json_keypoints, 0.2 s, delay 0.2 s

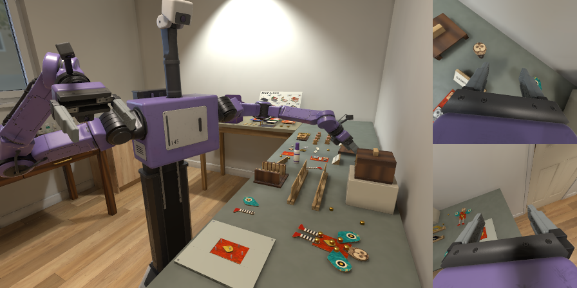R 430 -371 383, 87 11 -48, 13 -99 -1, 94. L 492 697 96, 46 52 -72, 75 -66 1, 66. Base. Camera 897 -481 472, -74 60 -29, 64 77 -4
{"right": {"points": [326.2, -384.6, 441.0, 423.1, -314.3, 383.5, 437.6, -427.3, 382.7]}, "left": {"points": [436.6, 634.9, 182.2, 524.5, 669.1, 96.4, 459.6, 725.7, 95.7]}, "base": [0.0, 0.0, 0.000]}

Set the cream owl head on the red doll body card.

{"right": {"points": [326.2, -384.6, 441.1, 423.1, -314.4, 383.5, 437.6, -427.4, 382.7]}, "left": {"points": [444.2, 734.3, 158.3, 526.0, 780.2, 71.9, 453.8, 827.0, 71.3]}, "base": [-0.1, 0.0, 0.000]}
